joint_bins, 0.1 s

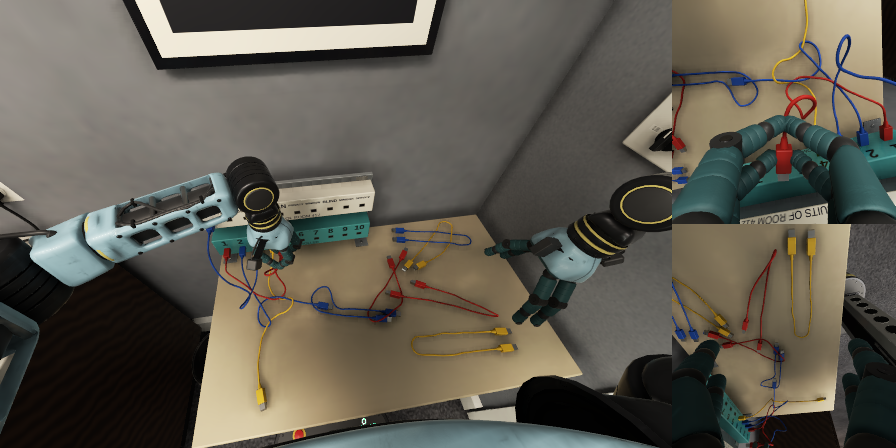R joints 61 119 -70 135 110 -70 -156, 282 -371 1021, 5 26 -96, -98 19 0, 112, tips 18 -66 131, 19 66 131, -19 66 131, -19 -66 131. L joints 75 29 -83 102 76 -91 -37, 445 59 966, 3 -2 -100, 32 95 -1, 0, tips 18 5 131, 19 -4 131, -19 -13 130, -19 13 130. Torso joints 754. Base. Camera 128 -14 1449, 62 -11 -77, -17 -99 0

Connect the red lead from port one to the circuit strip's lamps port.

128 128 128 128 128 128 128 255 128 128 128 128 128 128 128 128 128 128 128 128 130 139 132 133 131 124 132 1 128 128 128 128 128 128 128 128 128 128 128 128 128 128 128 128
